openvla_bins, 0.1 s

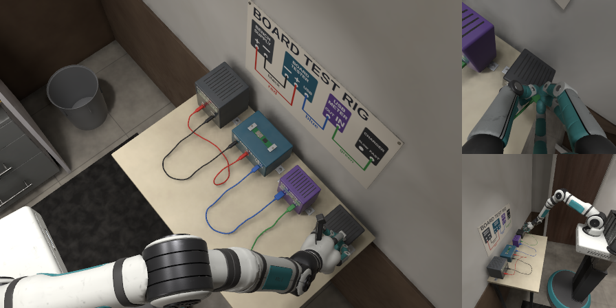R 281 232 1260, 57 -17 80, 45 89 -13, 12, tips 0 -12 145, 10 -3 144, 6 9 143, -8 17 145, -19 -10 145. Base. Camera 1369, -1 -39 -92

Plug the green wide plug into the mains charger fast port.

128 130 130 133 134 126 19 128 128 128 128 128 128 128 128 128 128 128 128 128 128 128 128 128 128
